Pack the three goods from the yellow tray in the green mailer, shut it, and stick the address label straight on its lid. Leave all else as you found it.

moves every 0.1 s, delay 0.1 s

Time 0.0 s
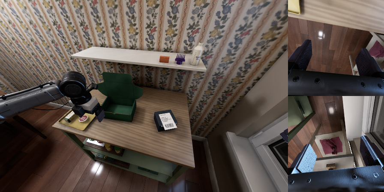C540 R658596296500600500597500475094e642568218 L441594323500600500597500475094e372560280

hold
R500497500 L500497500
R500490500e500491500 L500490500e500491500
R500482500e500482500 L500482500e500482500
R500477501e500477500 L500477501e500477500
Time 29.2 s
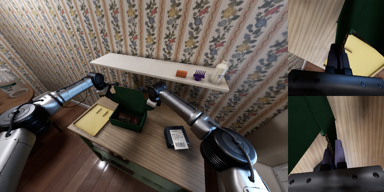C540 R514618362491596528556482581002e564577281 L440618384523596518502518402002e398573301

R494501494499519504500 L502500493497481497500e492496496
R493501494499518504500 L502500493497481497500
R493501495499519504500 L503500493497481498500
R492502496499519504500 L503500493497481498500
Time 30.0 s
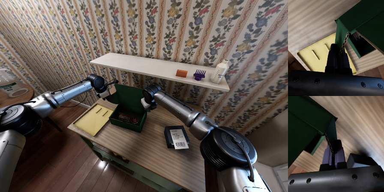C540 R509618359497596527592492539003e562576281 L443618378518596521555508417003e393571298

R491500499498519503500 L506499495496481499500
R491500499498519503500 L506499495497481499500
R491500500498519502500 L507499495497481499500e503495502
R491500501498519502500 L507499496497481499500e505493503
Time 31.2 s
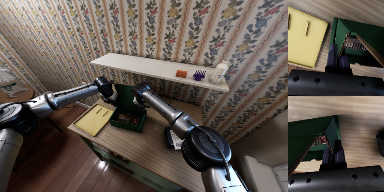C540 R501619359506595530598500480003e549577282 L450619368505595531599500485003e392569297

R502510493515494498500 L501509478515489497500e478500486
R503511492516492498500 L502510477516490497500
R503512493517492499500 L502511477516491498500
R504513494517492499500 L502513478516491499500
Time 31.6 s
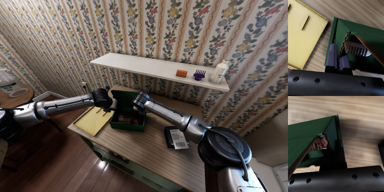C540 R502623356504586550600501490003e564578281 L451623359502586551600499497003e383570291

R504514495517492499500 L503513479516491500500
R505514496517491500500 L504513480517491500500
R505515497517491501500 L505513481517492501500
R505514497516492501513 L506513483516492501500
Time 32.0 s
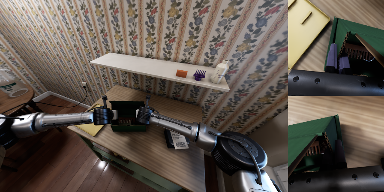C540 R504628354496571571600502504003e575582279 L453628350495570571600498509003e381576290

R504512498513493501500 L506511486513493501500
R502510500510495501500 L504508490510495501500
R501505500506497501500 L502504496506497501500
R500501500
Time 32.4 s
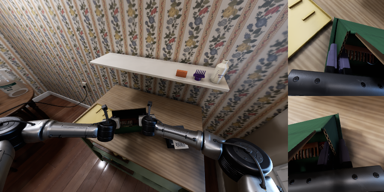C540 R505632353489559580599502512016e580588277 L455632346488559580599497517003e384580292

hold
hold
L500500500
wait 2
R502491491e507491499
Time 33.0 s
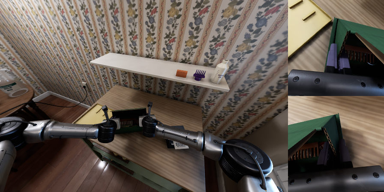C540 R505632353489559580599502512016e580588277 L455632346488559580599497517003e384581292

R503483481500501500540e511488498
R503480477499501500540e513486497
R501481479498501500540e509488498
R495480481496500500540e504483500
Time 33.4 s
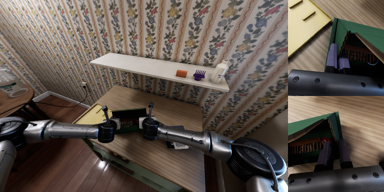C540 R506624344490560579599503511020e585583276 L455632346488559580599498517003e384581292

R489477482493500499540e495481503
R483471480489500498540e490475505
R478465477487499498540e485470505 Le501498501
R475462477486499498540e480468505
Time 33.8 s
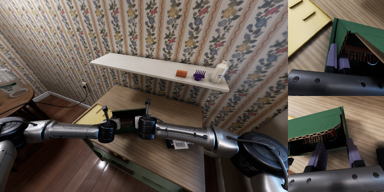C540 R498610334491572569599502512056e581572278 L455632346488559580599498517003e384580292

R474463481484499497537
R471466495484499497500
R470473510485499498500
R476483515488499498500
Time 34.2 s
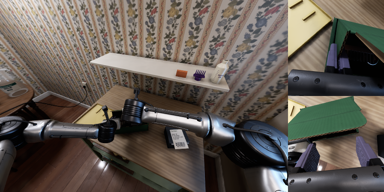C540 R487598333493585553599501512087e567562280 L455632346488559580599498517003e384580292

R484492514491499499500
R492501513494500499500
R496507512497500499500 L500500500501500500513
R498507507499500500500
